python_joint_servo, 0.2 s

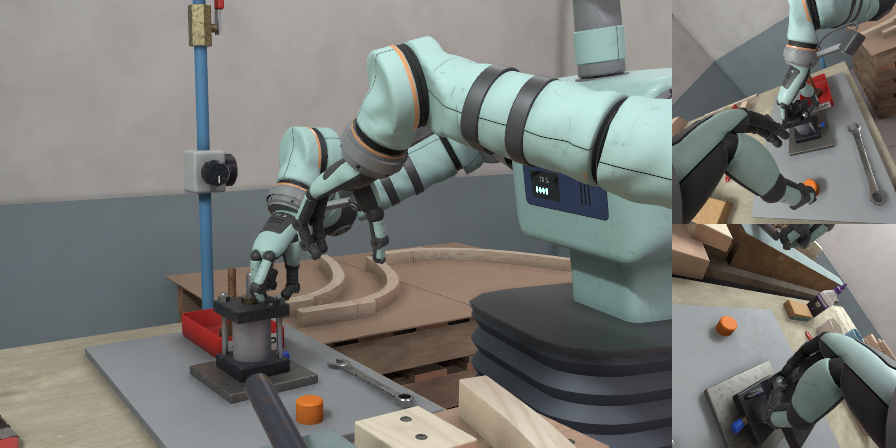R joints 62 31 -43 107 76 -98 60, 502 -5 110, 0 0 -100, 76 65 0, 11, tips 14 21 90, 15 54 92, 5 36 61. L joints 67 69 -42 116 117 -76 37, 457 131 200, -19 -17 -97, -66 75 0, 60, tips 12 -3 104, 20 -76 105, 5 -75 105. Torso joints 222. Base. Camera 705 865 346, -30 -94 -15, -95 31 0
right.servo_j([1.088, 0.547, -0.753, 1.873, 1.333, -1.711, 1.044])
right.gripper.move(0.011)
right.move_thumb(0.014, 0.021, 0.090)
right.move_index(0.015, 0.054, 0.092)
right.move_middle(0.005, 0.036, 0.061)
left.servo_j([1.165, 1.198, -0.729, 2.027, 2.043, -1.320, 0.648])
left.gripper.move(0.060)
left.move_thumb(0.012, -0.003, 0.104)
left.move_index(0.020, -0.076, 0.105)
left.move_middle(0.005, -0.075, 0.105)
torso.move(0.222)
base.move(0.000, 0.000, 0.000)

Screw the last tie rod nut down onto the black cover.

right.servo_j([1.085, 0.554, -0.723, 1.833, 1.421, -1.645, 0.807])
right.gripper.move(0.010)
right.move_thumb(0.014, 0.023, 0.090)
right.move_index(0.014, 0.056, 0.092)
right.move_middle(0.005, 0.036, 0.062)
left.servo_j([1.166, 1.198, -0.729, 2.026, 2.044, -1.321, 0.648])
left.move_middle(0.005, -0.076, 0.105)
